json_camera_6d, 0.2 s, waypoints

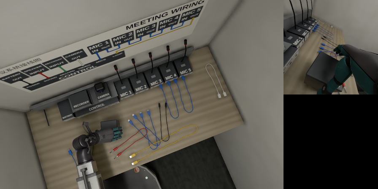R -195 210 1214, -1 -3 100, 100 -9 1, 93, tips 14 -25 115, 21 119 109, 4 120 113, -12 121 110, -29 115 88. Base. Camera 1404, 0 -18 -98
{"arm": {"position": [-0.195, 0.210, 1.214], "rotation": [-0.092, -0.995, -0.026, 0.996, -0.092, 0.012], "gripper": 0.093, "thumb": [0.014, -0.025, 0.115], "index": [0.021, 0.119, 0.109], "middle": [0.004, 0.120, 0.113], "ring": [-0.012, 0.121, 0.110], "little": [-0.029, 0.115, 0.088]}, "base": [0.000, 0.000, 0.000]}

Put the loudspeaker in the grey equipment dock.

{"arm": {"position": [-0.196, 0.210, 1.219], "rotation": [-0.092, -0.995, -0.027, 0.996, -0.092, 0.012], "gripper": 0.093, "thumb": [0.015, -0.025, 0.115], "index": [0.021, 0.119, 0.109], "middle": [0.004, 0.120, 0.114], "ring": [-0.013, 0.121, 0.110], "little": [-0.029, 0.116, 0.088]}, "base": [0.000, 0.000, 0.000]}
